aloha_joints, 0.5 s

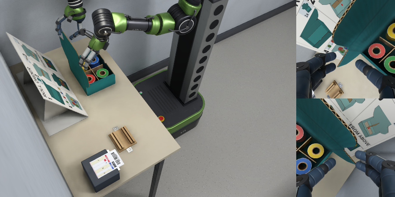R joints -11 15 95 22 -106 50, 611 -101 236, 51 -4 -86, 66 -62 43, 36, tips 0 -27 145, 12 26 146, -12 26 147. L joints -9 13 97 21 -107 42, 609 108 236, 55 0 -83, -70 -54 -47, 36, tips 0 27 145, 12 -26 146, -12 -26 146. Torso joints 829. Base. Camera 879 905 1152, -35 -46 -82, -84 54 6
[-0.163, 0.232, 1.685, 0.372, -1.862, 0.741, 0.28, 0.000, 0.027, 0.145, 0.012, -0.026, 0.146, -0.012, -0.026, 0.146, -0.184, 0.261, 1.655, 0.389, -1.854, 0.880, 0.29, 0.000, -0.027, 0.145, 0.012, 0.026, 0.146, -0.012, 0.026, 0.147, 0.829, 0.000, 0.000, 0.000]

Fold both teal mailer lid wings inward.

[-0.162, 0.288, 1.628, 0.371, -1.857, 0.746, 0.28, 0.000, 0.027, 0.145, 0.012, -0.026, 0.146, -0.012, -0.026, 0.146, -0.155, 0.283, 1.629, 0.380, -1.847, 0.732, 0.28, 0.000, -0.027, 0.145, 0.012, 0.026, 0.146, -0.012, 0.026, 0.147, 0.829, 0.000, 0.000, 0.000]
